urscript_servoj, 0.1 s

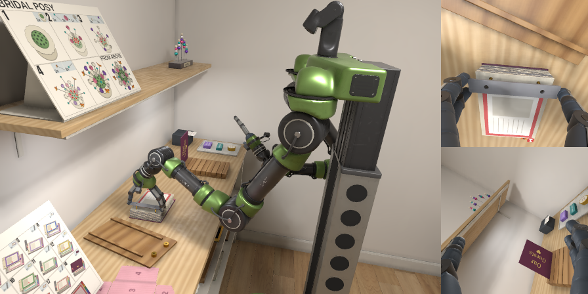R joints -10 -49 139 -147 -53 -92, 318 -354 292, 59 -79 17, -34 -43 -83, 126, tips 0 -81 142, 12 79 144, -12 80 144. L joints -17 22 95 -8 -77 -161, 629 54 69, 0 -9 -100, 100 2 0, 126, tips 0 72 146, 12 -71 146, -12 -70 146. Torso joints 564. Base. Camera 155 1094 760, 17 -92 -36, -98 -20 6
servoj([-0.1677, -0.8586, 2.4340, -2.5605, -0.9172, -1.6090]) # right
rq_move(0) # right
set_thumb([0.000, -0.081, 0.142]) # right
set_index([0.012, 0.079, 0.144]) # right
set_middle([-0.012, 0.080, 0.144]) # right
servoj([-0.3013, 0.3837, 1.6524, -0.1427, -1.3444, -2.8074]) # left
rq_move(1) # left
set_thumb([0.000, 0.072, 0.146]) # left
set_index([0.012, -0.071, 0.146]) # left
set_middle([-0.012, -0.070, 0.146]) # left
set_torso([0.564])
set_base([0.000, 0.000, 0.0000])

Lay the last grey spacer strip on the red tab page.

servoj([-0.1673, -0.8578, 2.4337, -2.5604, -0.9163, -1.6091]) # right
set_middle([-0.012, 0.080, 0.143]) # right
servoj([-0.2999, 0.3761, 1.6366, -0.1423, -1.3204, -2.8041]) # left
rq_move(30) # left
set_thumb([0.000, 0.064, 0.148]) # left
set_index([0.012, -0.063, 0.148]) # left
set_middle([-0.012, -0.063, 0.148]) # left
set_base([0.000, 0.000, 0.0001])
